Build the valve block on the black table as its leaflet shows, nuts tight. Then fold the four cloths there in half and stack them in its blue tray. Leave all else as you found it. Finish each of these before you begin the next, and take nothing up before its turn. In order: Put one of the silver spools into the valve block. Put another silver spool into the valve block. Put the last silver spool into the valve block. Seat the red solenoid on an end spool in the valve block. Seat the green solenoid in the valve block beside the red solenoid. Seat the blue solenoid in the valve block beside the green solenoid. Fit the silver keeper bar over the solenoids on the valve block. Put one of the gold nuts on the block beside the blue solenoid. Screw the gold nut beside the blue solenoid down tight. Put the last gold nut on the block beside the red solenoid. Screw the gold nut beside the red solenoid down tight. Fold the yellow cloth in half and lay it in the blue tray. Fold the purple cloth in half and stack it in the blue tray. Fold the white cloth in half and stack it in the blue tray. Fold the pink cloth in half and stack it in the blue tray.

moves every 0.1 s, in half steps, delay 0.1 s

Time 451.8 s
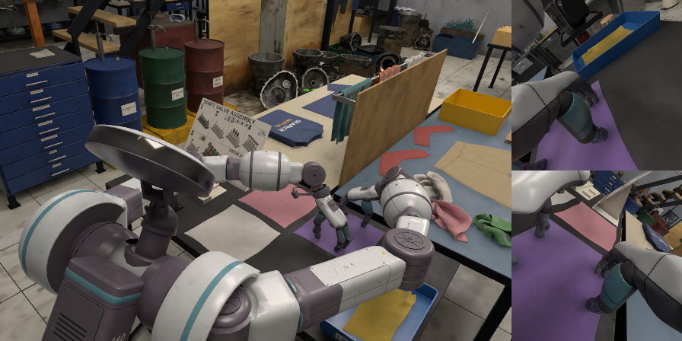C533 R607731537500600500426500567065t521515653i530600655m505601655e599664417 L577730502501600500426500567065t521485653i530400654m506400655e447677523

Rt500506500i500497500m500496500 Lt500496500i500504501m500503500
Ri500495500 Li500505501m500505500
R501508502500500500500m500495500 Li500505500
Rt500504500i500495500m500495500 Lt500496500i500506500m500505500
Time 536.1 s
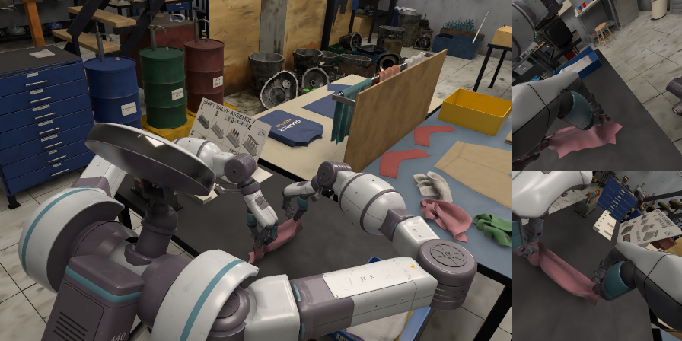C533 R544712512501600500424500565000t517551652i529566654m506569655e608651394 L514713478500600500423500564000t521455655i530438655m506440655e389667533

Rm500503500
Rm500503499
Rm500503499
Rm500503499
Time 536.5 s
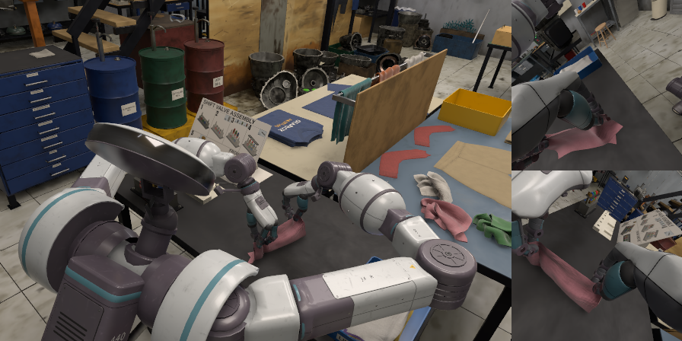C533 R544712512501600500424500565000t518552652i529566654m506573654e608651394 L514713478500600500423500564000t521455655i530438655m506440655e389667533

Rm500503499
Rm500503499
Rm500503499
Rm500503499
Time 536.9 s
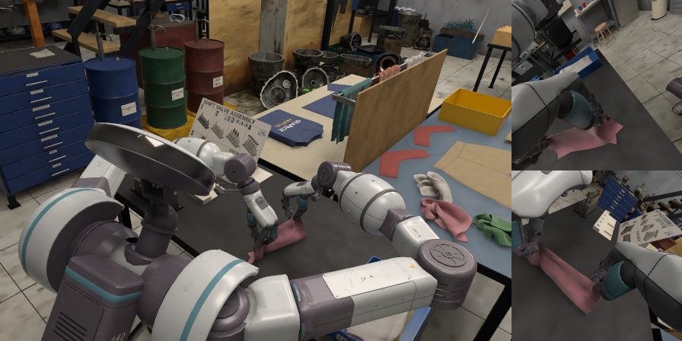C533 R544712512501600500424500565000t518552652i529566654m506577653e608651394 L514713478500600500423500564000t521455655i530438655m506440655e389667533

Rm500504500
Rm500505500
Rm500505501
Rm500505501
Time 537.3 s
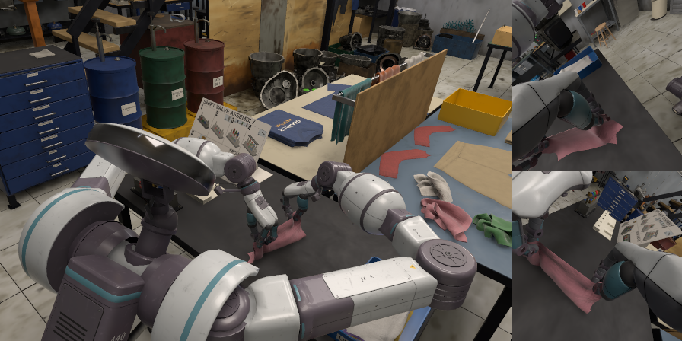C533 R544712512501600500424500565002t518552652i529567654m506582653e608651394 L514713478500600500423500564000t521455655i530438655m506440655e389667533

Rm500505501
Rm500505500
Rm500505500
Rm500505500
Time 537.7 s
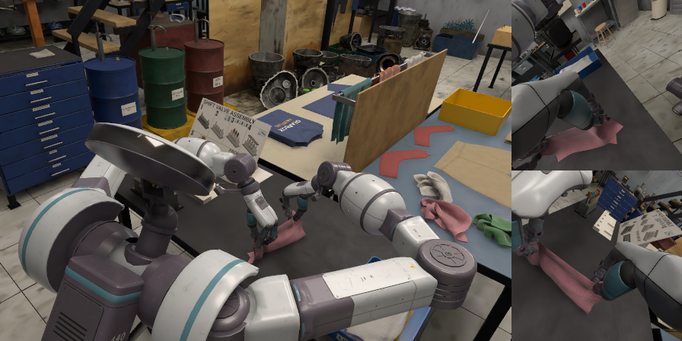C533 R544712512501600500424500565005t518552652i529567654m506588654e608651394 L514713478500600500423500564000t521455655i530438655m506440655e389667533

Rm500506501
Rm500506501
Rm500505500
Rm500505500
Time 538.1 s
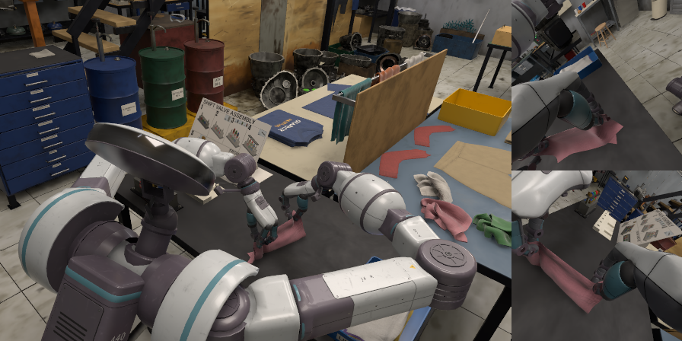C533 R544712512501600500424500565008t517552652i529567654m506595655e608651394 L514713478500600500423500564000t521455655i530438655m506440655e389667533

hold
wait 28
Rt504500500i501500500
hold
hold
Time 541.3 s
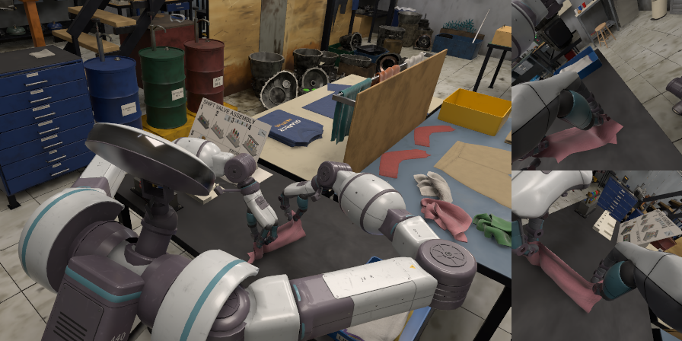C533 R544712512501600500424500565011t518552652i530567655m506599654e608651394 L514713478500600500423500564000t521455655i530438655m506440654e389667533

hold
hold
Ri499499499
hold
Ri499498499
Ri500497499
hold
hold
Rt504512495i500494498
hold
Rt504512495
Rt504512495
Rt504512495
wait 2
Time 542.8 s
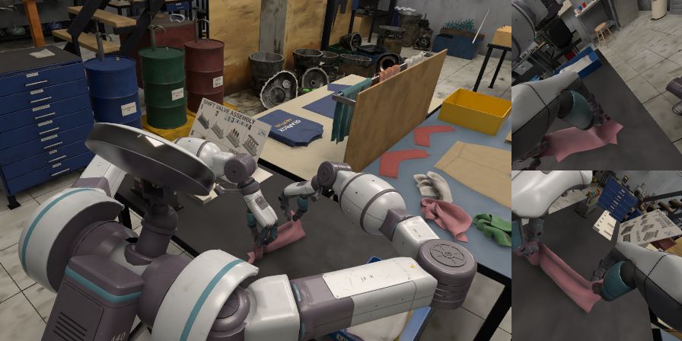C533 R544712512501600500424500565010t521554651i531569655m506599654e608651394 L514713478500600500423500564000t521455655i530438655m506440654e389667533

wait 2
R500498500 L500498500
R501494498 L502494499
R501488498 L502488499
R503486497 L502486499
R503484497 L502484499
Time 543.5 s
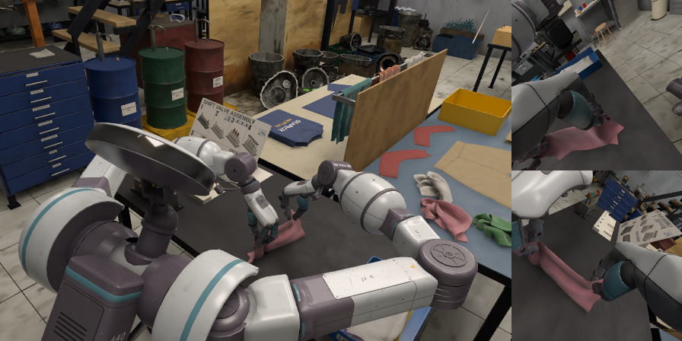C533 R544711512501600500424500565010t521554651i531569655m506599654e608651393 L515711478500600500423500564000t521455655i530438655m506440654e389667533

R505484497 L503484497
R505482497i499493498 L505482495
R508482494 L508482494
R511480490i499493498 L511480490
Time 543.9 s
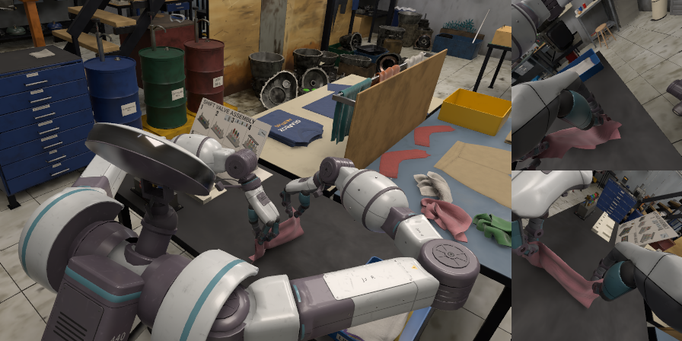C533 R545707511501600501424500565010t521554650i531570655m506599654e609650392 L515708477500600500423500564000t521455655i530438655m506440654e390665533

R511478489i500494498 L513478489
R511478489 L514478487
R513480491 L513480489
R512484493 L510486492
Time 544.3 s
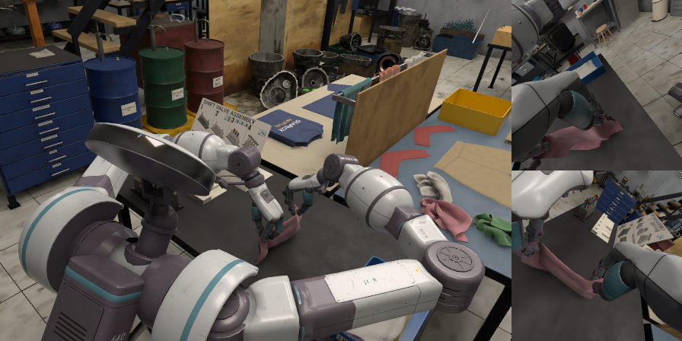C533 R547703509501600501424500565009t521555650i531571655m506599654e609649390 L518703475500600500423500564000t521455655i530438655m506440654e394663533

R507490496t503510496 L507490496
R503496497
hold
Rt503510496i499493498
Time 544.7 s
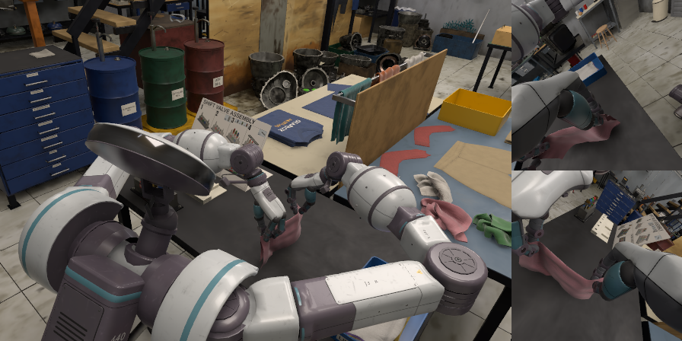C533 R549701508501600501424500565008t521557649i531571656m506599654e610649388 L519702474500600500423500564000t521455655i530438655m506440654e396662534

hold
Ri499493498
Ri499493498
hold
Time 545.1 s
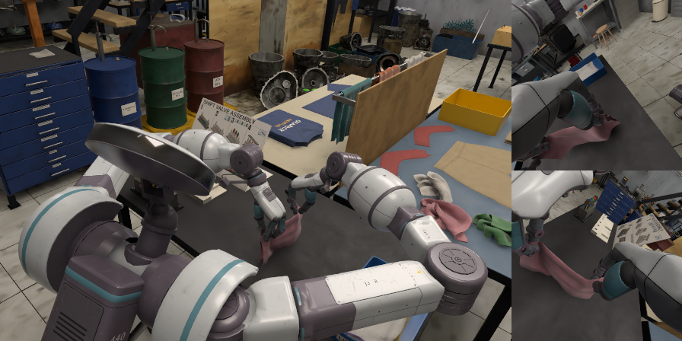C533 R549701508501600500424500565008t521558649i531572656m506599654e610649388 L519702474500600500423500564000t521455655i530438655m506440654e396662534

Ri499493498
hold
hold
Ri499493498
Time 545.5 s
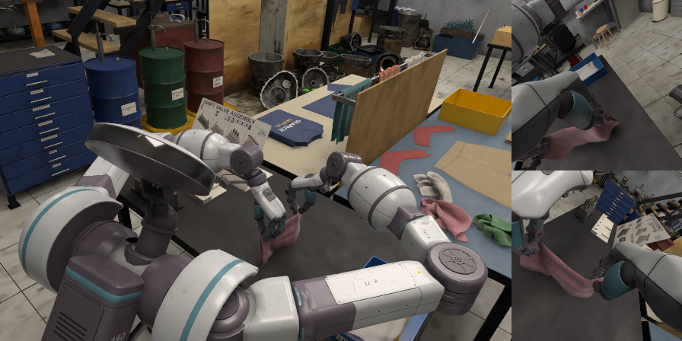C533 R549701508501600500424500565007t521558649i531573656m506599654e610649388 L519702474500600500423500564000t521455655i530438655m506440654e396662534

hold
hold
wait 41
R505500497e501496496 L505500495
R511502490e503494488 L511500489e516494502
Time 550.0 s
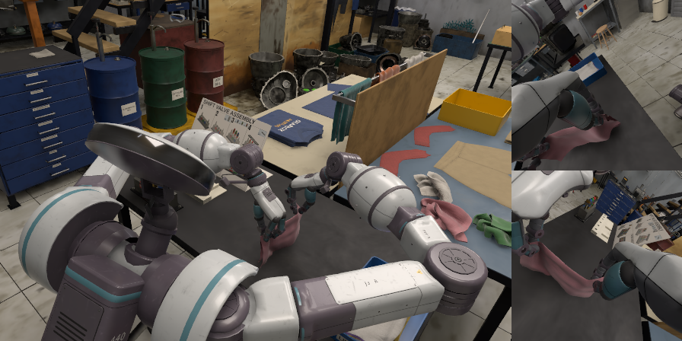C533 R549701508501600500424500565007t521558649i531573656m506599654e610649388 L519702474500600500423500564000t521455655i530438655m506440654e396662534

R522504481 L522504481e529492501
R532504473 L532502473
R542508466 L541508463
R548510461 L548508459
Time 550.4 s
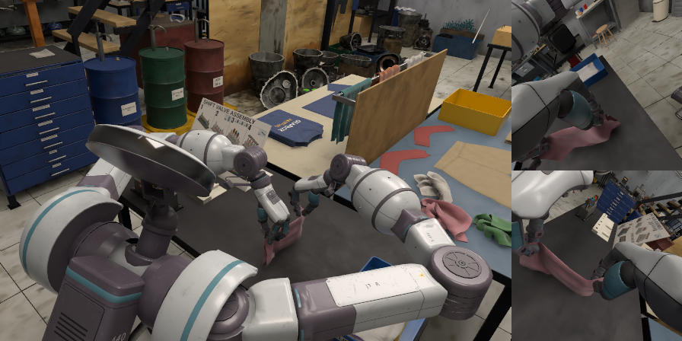C533 R552702504501600501424500565007t521558649i531573656m506599654e610648384 L523702471500600500423500564000t521455655i530438655m506440654e401661534

R554510454 L554510454e569496496
R557510451 L557508449e579494492
R560510448e506506439 L560508446e579496490
R562510448e504504439 L562508446e578498488
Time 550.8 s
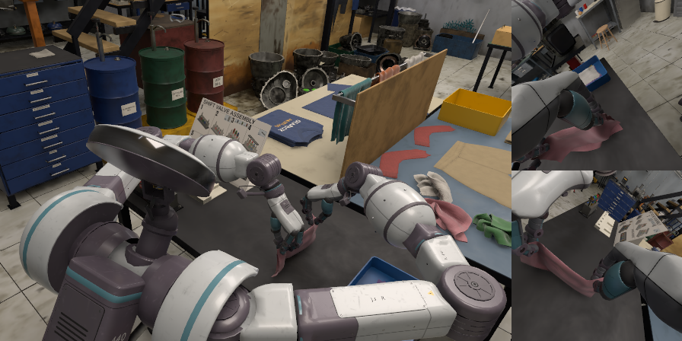C533 R563704496501600501424500565007t521559649i531573656m506599654e612651373 L533704461500600500423500564000t521455655i530438655m506440654e415661533

R562508448e504506441 L562508446e579498484
R561510450e501508444 L560508448e577500482
R556508453 L557508451e574500480
R551506456 L553506456e565498480
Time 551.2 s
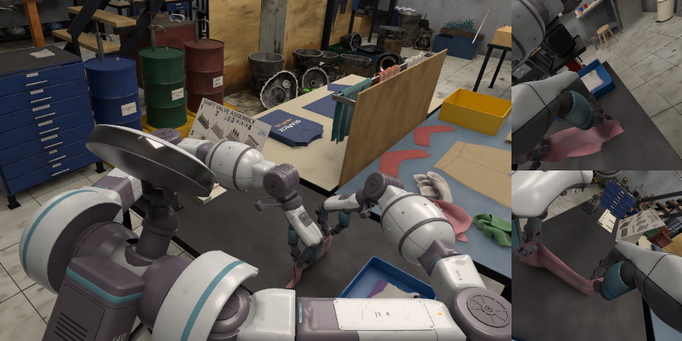C533 R575706485500600501424500565007t521559649i531573656m506599654e613652360 L546706450500600500423500564000t521455655i530438655m506440654e432661530

R548504459 L548504459e559498481
R547504463 L545502463e555498480
R545504464 L543504462e553500479
R543504464i499493498 L545502464e551498479
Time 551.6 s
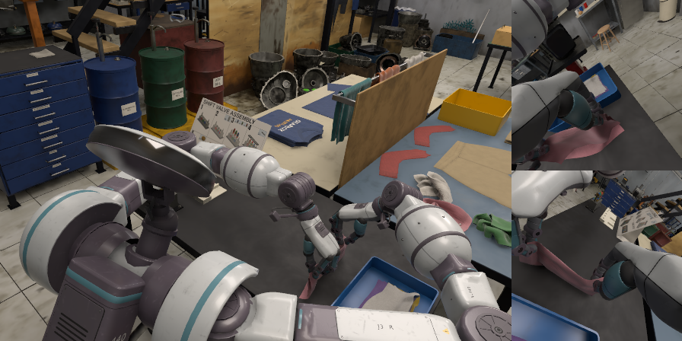C533 R585707476500600501424500565007t521559649i531573656m506599654e612654351 L556707442500600500423500564000t521455655i530438655m506440654e444660526

R543502464 L543502464
R543504464 L542502466
R540502465 L540504465
R540504467 L540504467
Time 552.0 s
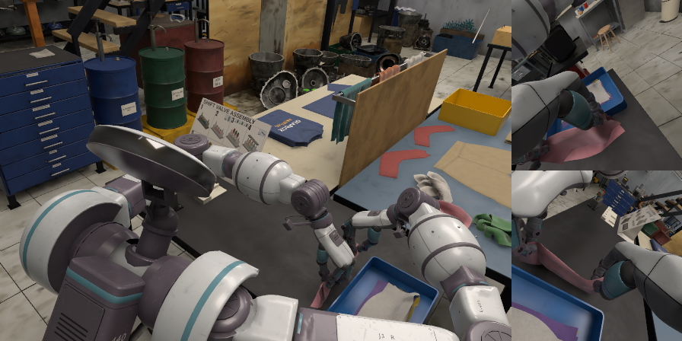C533 R594708469500600501424500565007t521559649i531574656m506599654e611655344 L565707434500600500423500564000t521455655i530438655m506440654e455660521

R539502469 L538504467e544496475
R537504469 L537504469e539494477
R536504468 L537502469
R536504468 L537504471
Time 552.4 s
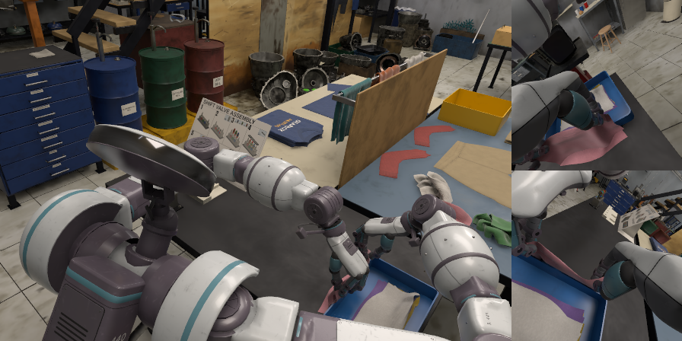C533 R602708462500600501424500565007t521559649i531574656m506599654e610655338 L573708428500600500423500564000t521455655i530438655m506440654e464659516

R534502472 L534502472
R532506475 L530506473
R530508475 L529506477
R530506475e497494487 L527508476
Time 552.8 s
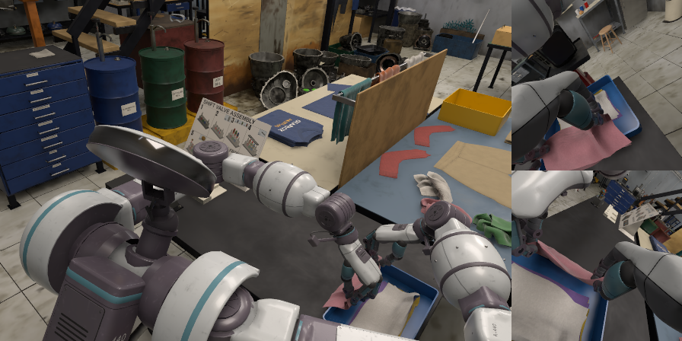C533 R609709456500600501424500565007t521559649i531574656m506599654e609656334 L580709422500600500423500564000t521455655i530438655m506440654e471660511

R530508475 L526508480
R529508477 L525508478e524498482
R527510478 L524508482
R524508482 L521508483
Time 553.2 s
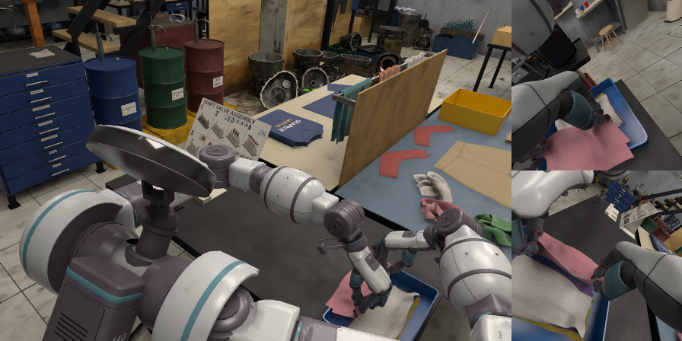C533 R614711451500600501424500565007t521559648i531574656m506599654e609656330 L585711417500600500423500564000t521455655i530438655m506440654e477661507

R518506486 L515506490
R511504490 L510504492
R505502495
hold
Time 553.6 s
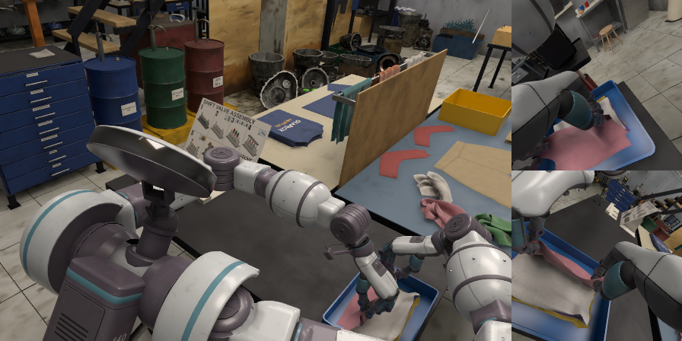C533 R618712448500600501424500565007t521559648i531574656m506599654e608656328 L588712415500600500423500564000t521455655i530438655m506440654e480661504

hold
hold
hold
hold
hold
Ri500493498
hold
hold
hold
hold
Ri499493498
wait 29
R503502497 L503502497
R508506494 L508506492
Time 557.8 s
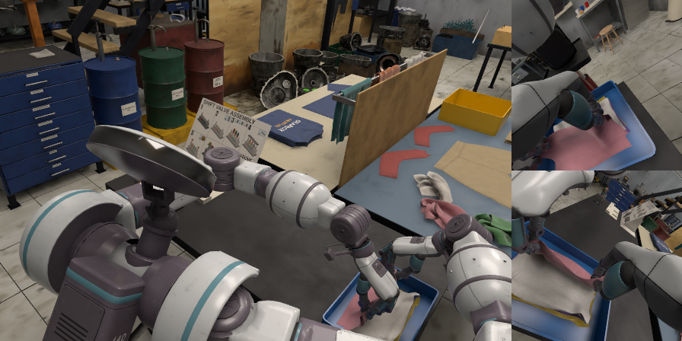C533 R619712448501600500424500565006t522560648i531574657m506599654e608656328 L588712414500600500423500564000t521455655i530438655m506440654e480661504

R513510489 L514510487
R518512486 L519514484
R519514484 L519514482
R519514484 L517514482
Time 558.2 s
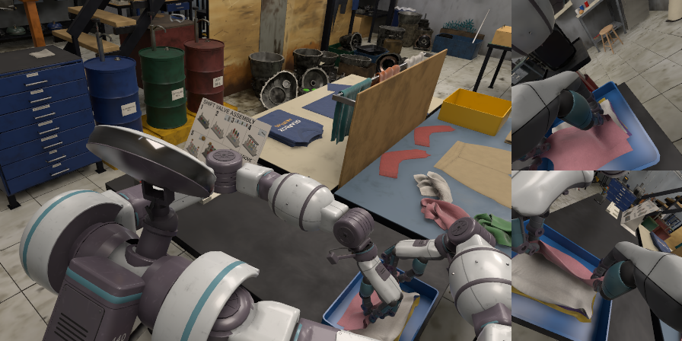C533 R621714446501600500424500565006t522560648i531574657m506599654e608657327 L591714412500600500423500564000t521455655i530438655m506440654e482663502

R516514486 L516514486
R516514488 L516516488e514502485
R514516487 L514516487
R514516487 L514516487
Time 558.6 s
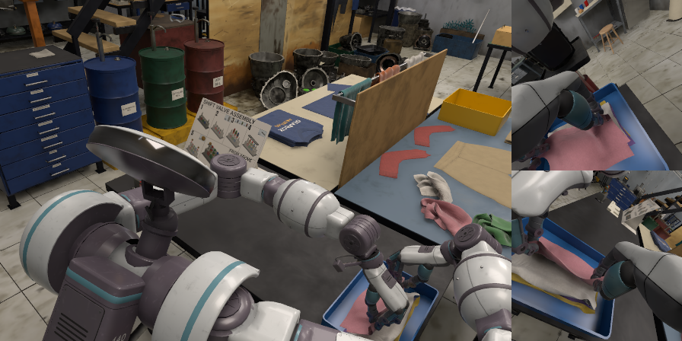C533 R624717443500600501424500565006t522560648i531574657m506599654e607657326 L594717409500600500423500564000t521455655i530438655m506440654e486664498

R511516490 L511516489
R510514494 L511514490
R507512496 L508514494
R505512495 L505516495
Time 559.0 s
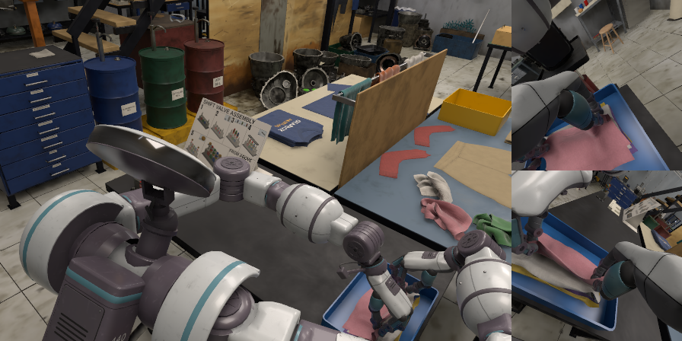C533 R627720441500600500424500565006t522560648i531574657m506599654e607658325 L597720407500600500423500564000t521455655i530438655m506440654e488665496

R505512495 L505514495
R505510495 L505512495
R505508497 L505510497
hold
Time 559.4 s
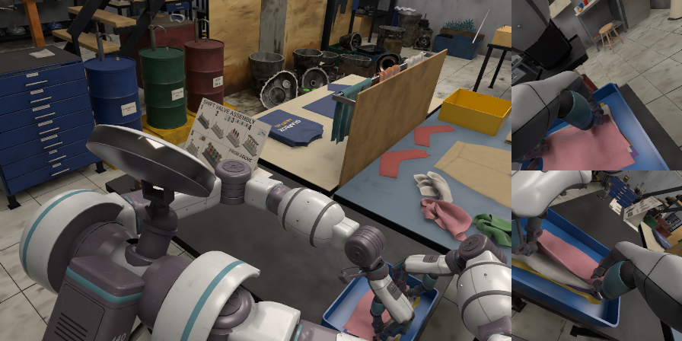C533 R628722440501600500424500565006t522560648i531574657m506599654e607658325 L598722406500600500423500564000t521455655i530438655m506440654e489667495

R500502500 L501502498
hold
hold
L500500500
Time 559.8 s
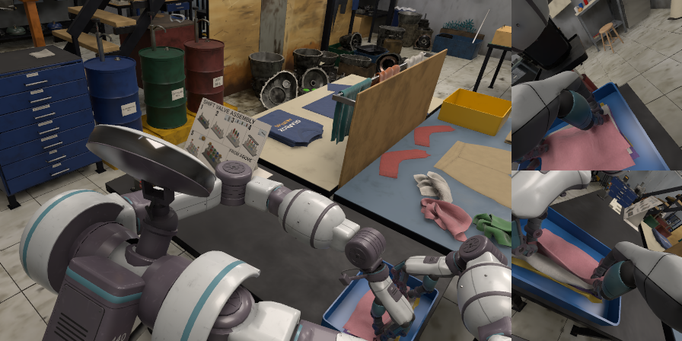C533 R628723440501600500424500565006t522560648i531574657m506599654e607658325 L598723405500600500423500564000t521455655i530438655m506440654e489668494

hold
Rt500470505i498508498m500483500 Lt502485495i500506498m500501499
Rt500462505i497514497m500485500 Lt501496498i500494501m500491500
Rt500463504i498513497 Lt501509498i500482500m500484500
Rt500490501i500505500 Lt501513499i499483500m500480501
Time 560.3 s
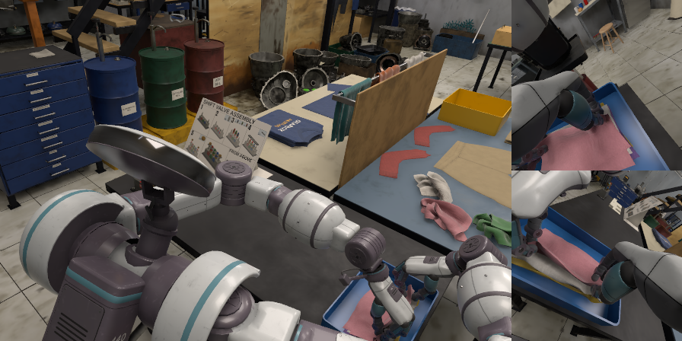C533 R628723440501600500424500565025t522538652i530580655m506587655e607658325 L598723405500600500423500564000t521455654i530438655m506438654e489668494

Rt500504500i501499501 Lt500514500i500481499m500485500
Rt500509500i501497501 Li500490499m500490500
Lt500502500
Li500499500
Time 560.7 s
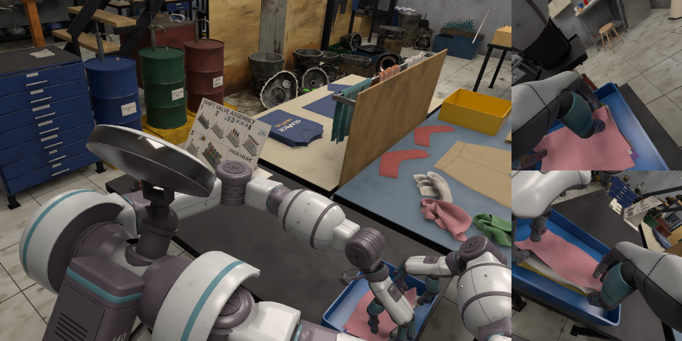C533 R628723440501600500424500565034t522530653i530585655m506584654e607658325 L598723405500600500423500564031t521468653i530417655m506418654e489668494

hold
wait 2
R501498498 L502498501
R502498499 L502498499
R502498499
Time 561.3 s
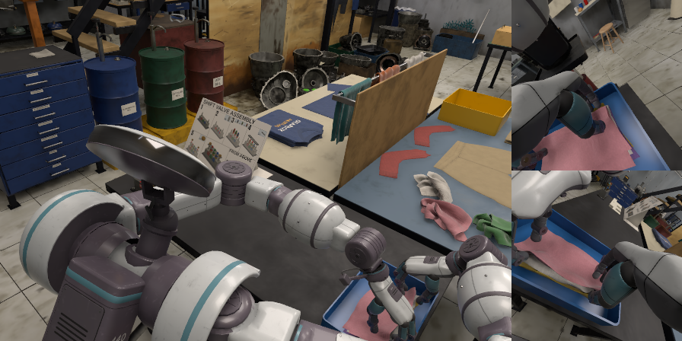C533 R628723440501600500424500565031t522532653i530584654m506584654e607658325 L598723405500600500423500564032t522468653i530416655m506415655e489668494

R502498499 L501498498
L502496499
R502496499
R502496499 L503496497
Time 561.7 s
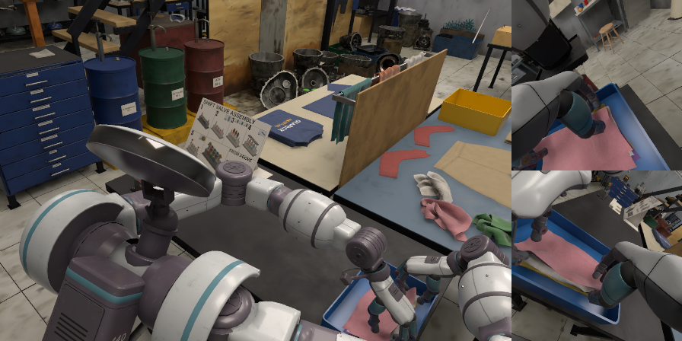C533 R629722439501600500424500565031t522532653i530583654m506584654e607658325 L599723405500600500423500564032t522468653i530416655m506415655e490668494

R503496497 L503496497
R503496497 L503494497
R503494497 L503494497
R503494497 L505492497
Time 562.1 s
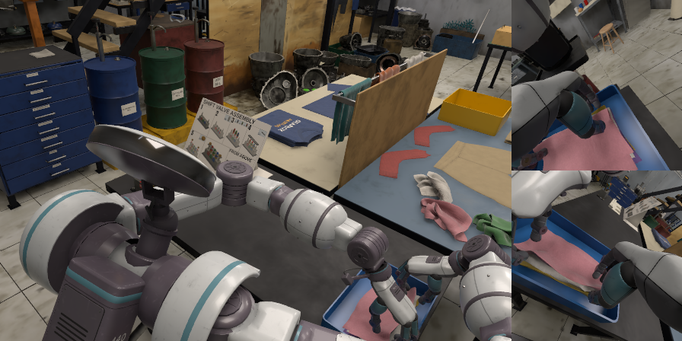C533 R629721439501600501424500565031t522532653i530583654m506584654e607658324 L599722404500600500423500564032t522468653i530416655m506415655e490667493

R505492495 L505490495
R510490492 L508488494
R513484489 L511484490e511486489
R516480488 L513480489e511480489
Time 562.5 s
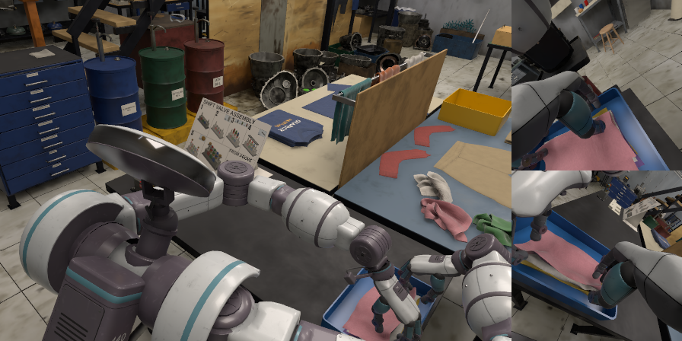C533 R631719438501600500424500565031t522532653i530583654m506584654e607658324 L601720403500600500423500564032t522468653i530416655m506415655e491666492

R514476487 L513476489
R511476490 L510474492
R505470497 L505468497
R497462503 L497460505
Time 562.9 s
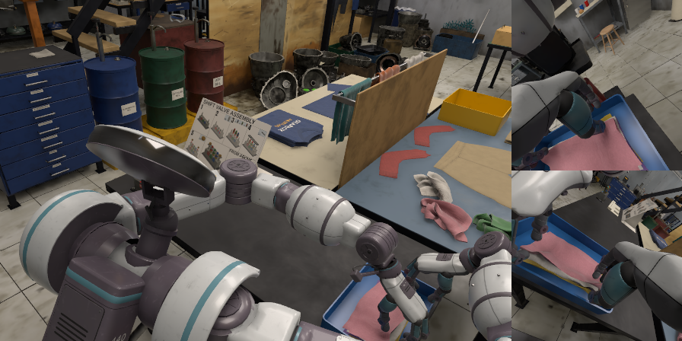C533 R633715436501600501424500565031t522532653i530583654m506584654e606657323 L603715401500600500423500564032t522468653i530416655m506415655e494663490

R487452511 L486452513
R479442517 L478444519e482460522
R473440522 L474438520e479432523
R473442522 L471440521e477430523
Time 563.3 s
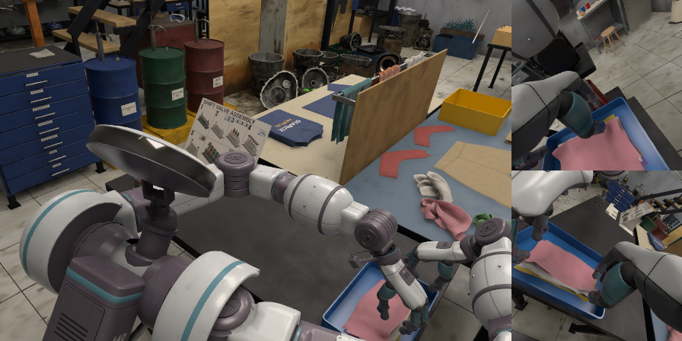C533 R630705438501600501424500565031t522532653i530583654m506584654e607656324 L600705404500600500423501564032t522468653i530416655m506415655e492658492

R476450518 L476450520e478454521
R482464514 L481464516e486476513
R489480510 L491478510
L497490503
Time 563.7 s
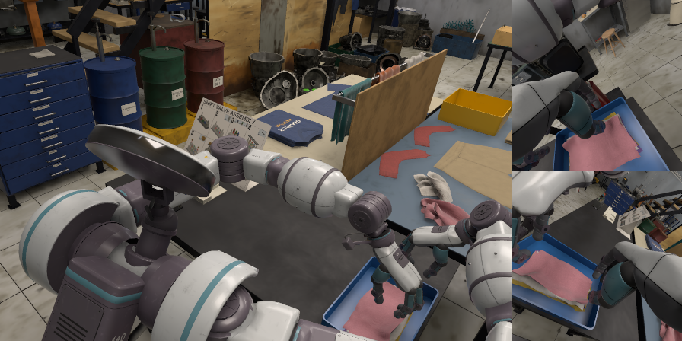C533 R626695441501600500424500565031t522532653i530583654m506584654e607655326 L595695408500600500423500564032t522468653i530416655m506415655e487647497

hold
hold
hold
R499506504501500502500
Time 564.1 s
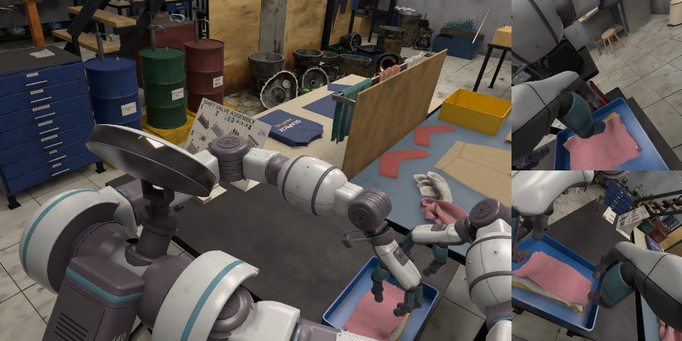C533 R626695442501600500424500565031t522532653i530583654m506584654e607654326 L595695408500600500423500564032t522468653i530416655m506415655e487647497

R496512507503500505500
R492524514504500507500
R487534519504500507500
R484544523505500505500
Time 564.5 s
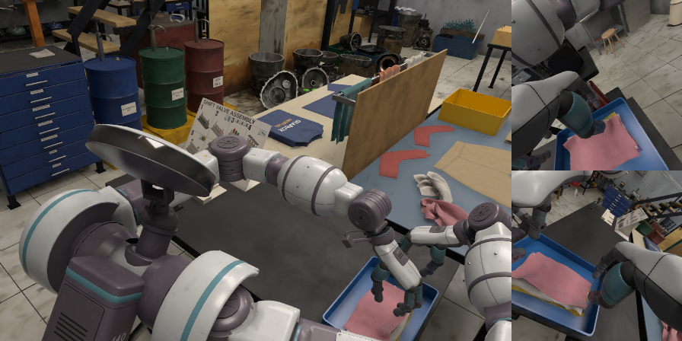C533 R624698444497600503424496565031t522532653i530583654m506584654e608655327 L595695408500600500423500564032t522468653i530416655m506415655e487647497

R483548524507500506500
R486548523507500506500e503502505
R486548521507500506500
R489542518507500506500
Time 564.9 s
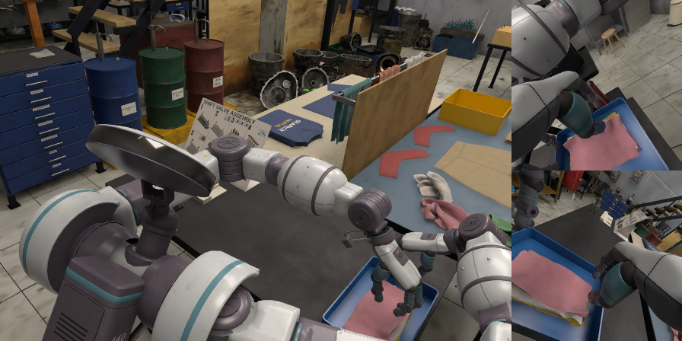C533 R621708449493600506424491565031t522532653i530583654m506584654e608656328 L595695408500600500423500564032t522468653i530416655m506415655e487647497

R493542511505500505500
R499534504
R502528499501500502500
R505522497
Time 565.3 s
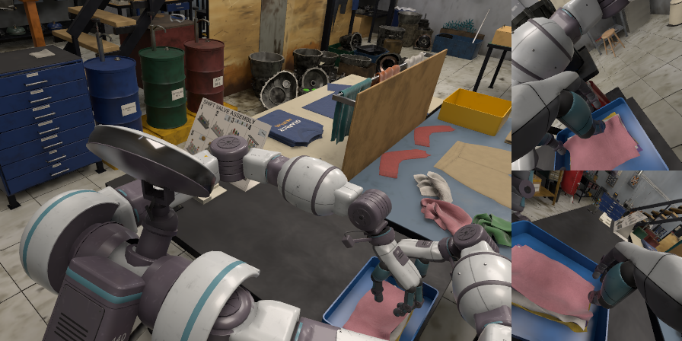C533 R620716451490599509425487564031t522532653i530583654m506584654e608658330 L595695408500600500423500564032t522468653i530416655m506415655e487647497

R508522494
R508520494
R510518492
R511514490
